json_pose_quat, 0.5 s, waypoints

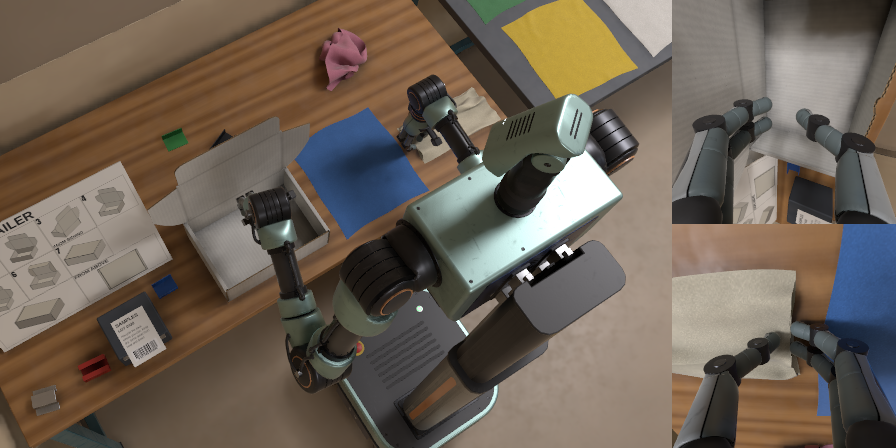R 441 -199 818, 1 -7 -100, 0 100 -7, 10, tips 0 -13 146, 12 15 147, -12 13 147. L 418 289 948, 34 0 -94, -94 1 -34, 24, tips 0 21 146, 12 -20 147, -12 -20 147. Base. Camera -160 546 2476, 28 -25 -93, -54 -84 6
{"right": {"position": [0.441, -0.199, 0.818], "rotation": [0.003, -0.002, 0.999, -0.033], "gripper": 0.010, "thumb": [0.000, -0.013, 0.146], "index": [0.012, 0.015, 0.147], "middle": [-0.012, 0.013, 0.147]}, "left": {"position": [0.418, 0.289, 0.948], "rotation": [0.123, -0.694, 0.699, -0.122], "gripper": 0.024, "thumb": [0.000, 0.021, 0.146], "index": [0.012, -0.020, 0.147], "middle": [-0.012, -0.020, 0.147]}, "base": [0.000, 0.000, 0.000]}

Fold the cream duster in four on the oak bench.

{"right": {"position": [0.441, -0.199, 0.815], "rotation": [0.002, -0.003, 0.999, -0.035], "gripper": 0.000, "thumb": [0.000, -0.009, 0.145], "index": [0.012, 0.006, 0.147], "middle": [-0.012, 0.004, 0.146]}}
